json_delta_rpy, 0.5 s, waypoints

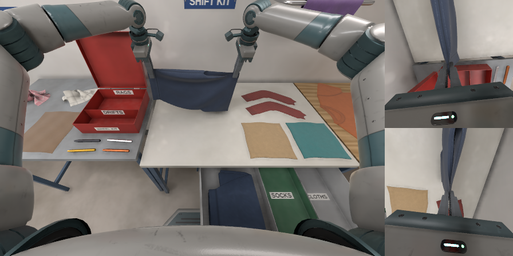R 778 -223 476, 20 0 -98, 98 1 20, 4. L 773 209 477, 20 1 -98, -98 -1 -20, 7. Base. Head 0 51. Camera 134 0 842, 62 0 -79, 0 -100 0

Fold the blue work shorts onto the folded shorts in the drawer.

{"right": {"position": {"x": -45.0, "y": -1.0, "z": -34.1}, "rotation": {"roll": -0.1, "pitch": -3.5, "yaw": 0.0}, "grip": 0.00}, "left": {"position": {"x": -44.8, "y": 0.7, "z": -33.5}, "rotation": {"roll": 0.1, "pitch": -3.5, "yaw": 0.0}}, "base": {"forward": 0.1, "left": 0.0, "turn_left": 0.0}}
